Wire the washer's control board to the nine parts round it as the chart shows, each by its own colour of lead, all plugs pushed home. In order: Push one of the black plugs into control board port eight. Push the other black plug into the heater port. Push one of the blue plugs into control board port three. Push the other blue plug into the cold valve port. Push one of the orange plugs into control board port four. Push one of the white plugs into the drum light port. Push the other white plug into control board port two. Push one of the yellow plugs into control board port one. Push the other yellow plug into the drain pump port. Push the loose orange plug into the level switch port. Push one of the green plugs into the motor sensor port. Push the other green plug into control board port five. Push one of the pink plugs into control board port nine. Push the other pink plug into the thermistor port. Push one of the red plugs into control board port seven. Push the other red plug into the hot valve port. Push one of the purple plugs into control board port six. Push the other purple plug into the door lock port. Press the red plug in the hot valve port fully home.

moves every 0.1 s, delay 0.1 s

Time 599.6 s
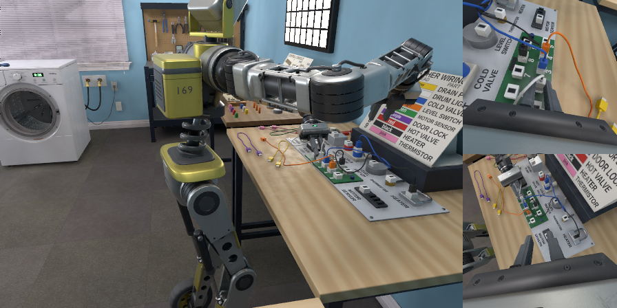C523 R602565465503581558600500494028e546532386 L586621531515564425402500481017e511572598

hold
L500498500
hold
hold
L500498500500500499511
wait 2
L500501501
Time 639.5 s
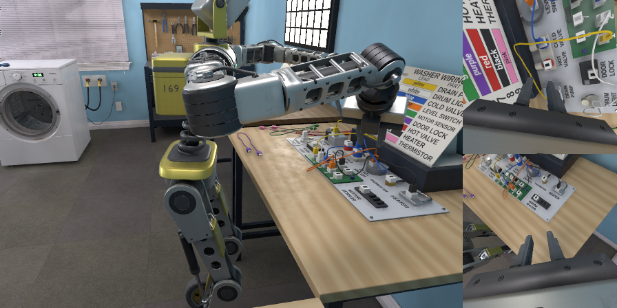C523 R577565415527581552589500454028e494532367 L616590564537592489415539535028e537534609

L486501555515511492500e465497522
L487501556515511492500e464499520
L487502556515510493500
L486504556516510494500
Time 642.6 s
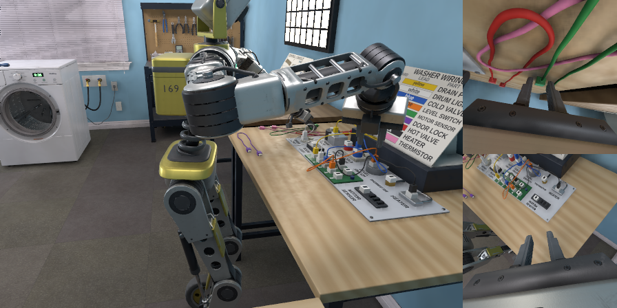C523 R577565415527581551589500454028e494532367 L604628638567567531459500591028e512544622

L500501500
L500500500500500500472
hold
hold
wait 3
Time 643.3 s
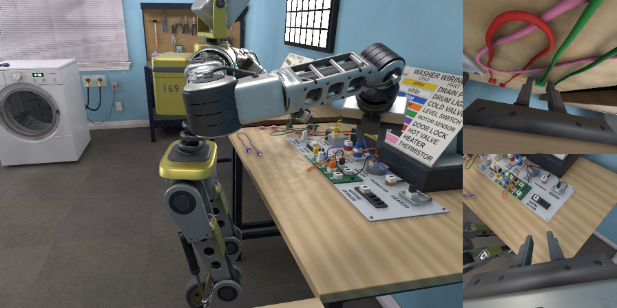C523 R577565415527581551589500454028e494532367 L604629638567567531459500591028e512544622

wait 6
L500501500
hold
hold
L497483500497501502500
L493465499493502503500
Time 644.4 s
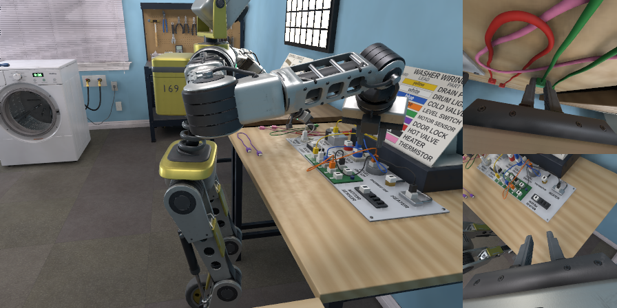C523 R577565415527581551589500454028e494532367 L604629638568567531459500591017e513544622

L486459498490503504500
L479461496488503504500
L472462494486503504500
L465461492484502505500
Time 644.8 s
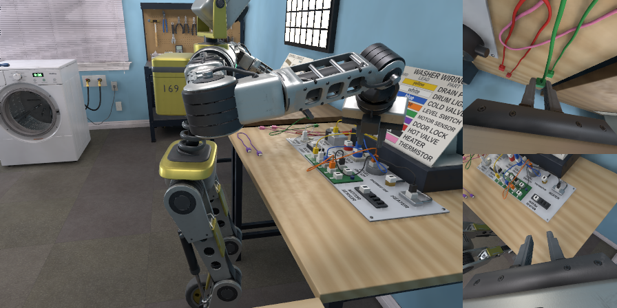C523 R577565415527581551589500454028e494532367 L598612637565574519461510592017e499536626

L460459491482502506500
L457459490480501506500
L457459490479499507500
L456460491479498507500e468509493
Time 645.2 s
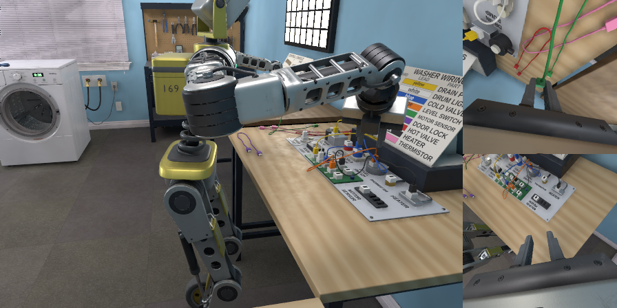C523 R577565415527581552589500454028e494532367 L581595633559581497461531587017e478537626

L456460492479497508500e474508493
L457460492479495509500e478506493
L460462493480492510500
L465467495483491511500
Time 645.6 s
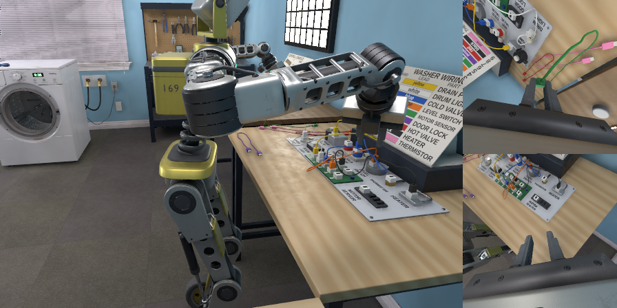C523 R577565415527581551589500454028e494532367 L562577629551582474453552572017e465540622

L469473498488491511500
L473477499492491510500
L475479500495491508500
L476480501498492507500
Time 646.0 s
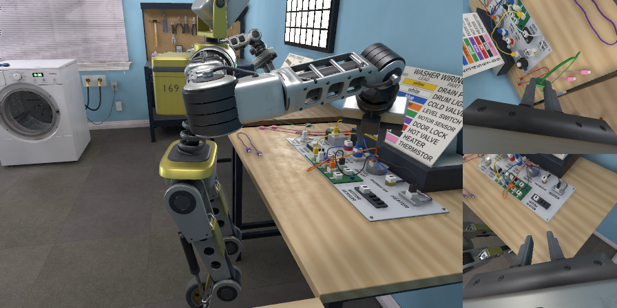C523 R577565415527581551589500454028e494532367 L548565627544583464437556553017e460540620

L477481501500494506500
L478482501501495505500
L480483499502496504500
L482484495502497504500
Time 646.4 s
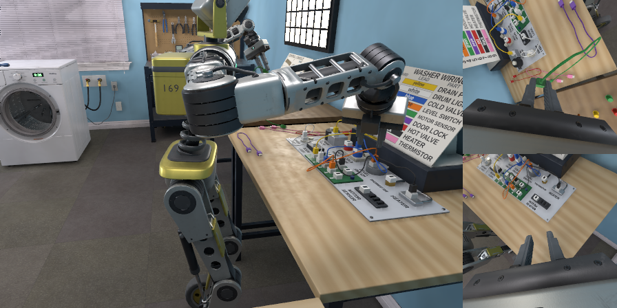C523 R577565415527581551589500454028e494532367 L538556628540586468427551546017e456538618

L486486488502498504500
L491488479503499504500e491490496
L498491466504501504500e495488498
L507495452504503504500
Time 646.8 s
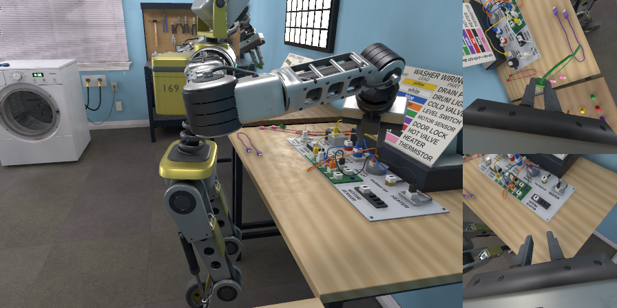C523 R577565415527581551589500454028e494532367 L532550622536589473423545545017e452535617

L513498444504505504500
L516499442504507503500
L517500442504508502500
L517500442503509502500
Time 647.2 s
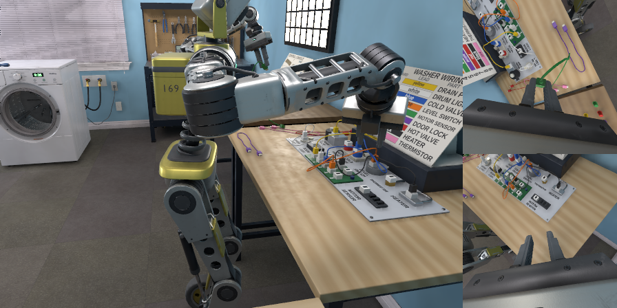C523 R577565415527581551589500454028e494532367 L536548599529593477424537554017e458532619

L518500442502510501500
L518500441501510501500
L518500440500509500500
L518500440499508500500
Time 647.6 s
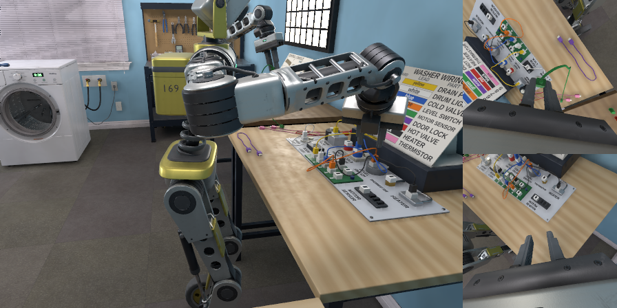C523 R577565415527581551589500454028e494532367 L544548574524595478431532565017e481530626

L518500440498506500500e579502488
L518500441497503499500
L517499441496501498500
L517500440494498499500
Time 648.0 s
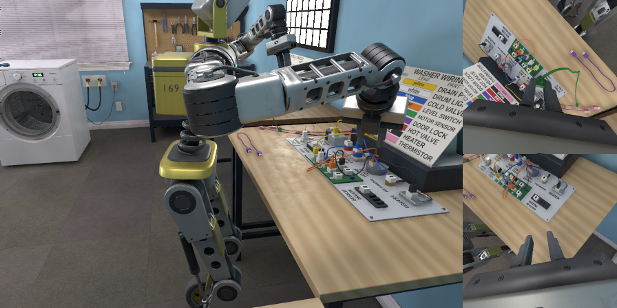C523 R577565415527581551589500454028e494532367 L552548548522594475438534571017e516530621

L518500439493495499500
L517500439492492499500e547493460
L516500440491489499500e539491460
L516501441490486500500
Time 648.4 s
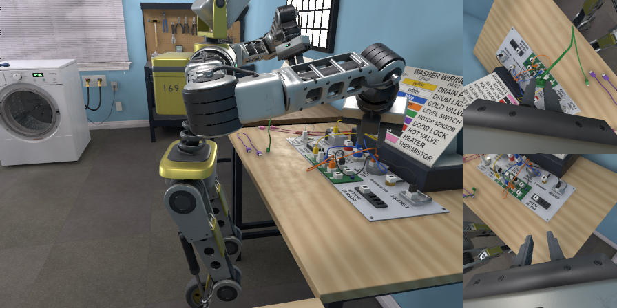C523 R577565415527581551589500454028e494532367 L559549521525591468434540563017e542528605

L516502441488483501500e532502453
L516504441488481502500e528504452
L518510445487480503500e521507457
L524520455486478504500e514516467
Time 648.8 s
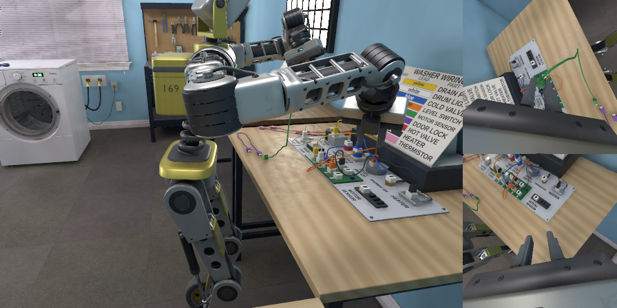C523 R577565415527581551589500454028e494532367 L566550495532586461420547538017e556528584

L532530467486477505500
L538537477486478506500
L542539483486480508500
L545537486486484511500
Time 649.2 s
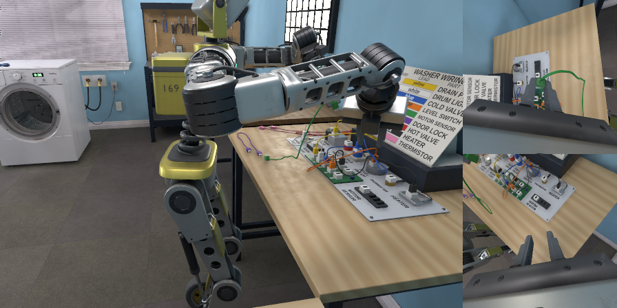C523 R577565415527581551589500454028e494532367 L578562479539580455410544501017e561537573

L546536489487489514500
L546538492488494515500
L540542496489497515500
L530550500490500514500
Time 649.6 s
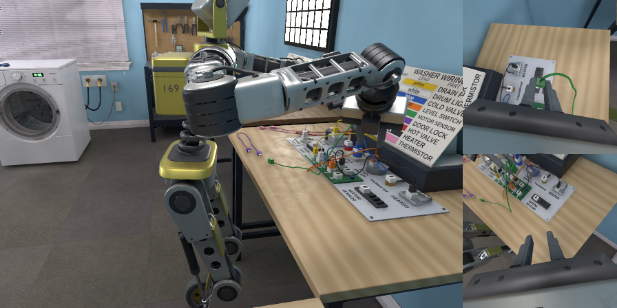C523 R577565415527581551589500454028e494532367 L597577473531578446405523479017e560551570

L519556502491502511500
L510559503493503508500
L505558503496502506500
L502553502e491520493
